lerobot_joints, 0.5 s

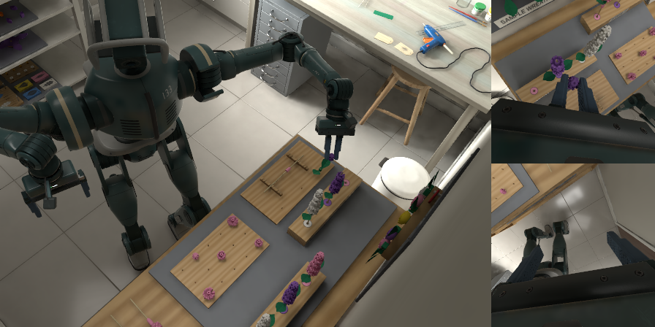R joints -2 122 30 117 -49 97 -141, 313 -314 385, 0 0 -100, 0 -100 0, 110. L joints 108 88 -93 99 -77 74 -17, 467 446 283, 47 -26 -84, -48 -88 1, 18. Torso joints 377. Base. Camera 980 -279 1369, -46 35 -82, 51 85 8
{"right_j1.pos": -1.5, "right_j2.pos": 121.8, "right_j3.pos": 30.2, "right_j4.pos": 116.8, "right_j5.pos": -48.9, "right_j6.pos": 97.0, "right_j7.pos": -141.3, "right_grip.pos": 100, "left_j1.pos": 108.3, "left_j2.pos": 87.6, "left_j3.pos": -93.3, "left_j4.pos": 98.7, "left_j5.pos": -77.3, "left_j6.pos": 73.7, "left_j7.pos": -17.0, "left_grip.pos": 16, "t1.pos": 377.0, "forward.pos": 0.0, "left.pos": 0.0, "turn_left.pos": 0.0}

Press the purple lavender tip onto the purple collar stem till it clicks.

{"right_j1.pos": -1.6, "right_j2.pos": 121.9, "right_j3.pos": 30.2, "right_j4.pos": 116.8, "right_j5.pos": -48.9, "right_j6.pos": 97.0, "right_j7.pos": -141.3, "right_grip.pos": 100, "left_j1.pos": 107.5, "left_j2.pos": 84.7, "left_j3.pos": -93.2, "left_j4.pos": 94.4, "left_j5.pos": -76.8, "left_j6.pos": 73.3, "left_j7.pos": -18.5, "left_grip.pos": 11, "t1.pos": 377.0, "forward.pos": -0.2, "left.pos": 0.0, "turn_left.pos": 0.0}
